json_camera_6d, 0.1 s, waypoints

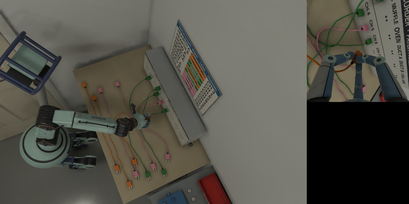R -36 90 1411, 48 -15 86, 85 33 -42, 12, tips 0 -19 145, 2 1 138, -16 12 146. Base. Camera 1478, 8 -35 -93
{"arm": {"position": [-0.036, 0.090, 1.411], "rotation": [0.219, -0.934, -0.284, 0.849, 0.325, -0.416], "gripper": 0.012, "thumb": [0.000, -0.019, 0.145], "index": [0.002, 0.001, 0.138], "middle": [-0.016, 0.012, 0.146]}, "base": [0.000, 0.000, 0.000]}

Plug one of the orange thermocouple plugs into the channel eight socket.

{"arm": {"position": [0.048, 0.151, 1.429], "rotation": [0.399, -0.868, -0.295, 0.714, 0.496, -0.494], "gripper": 0.000, "thumb": [0.000, -0.005, 0.140], "index": [0.001, 0.001, 0.138], "middle": [-0.004, -0.006, 0.136]}, "base": [0.001, 0.000, 0.001]}
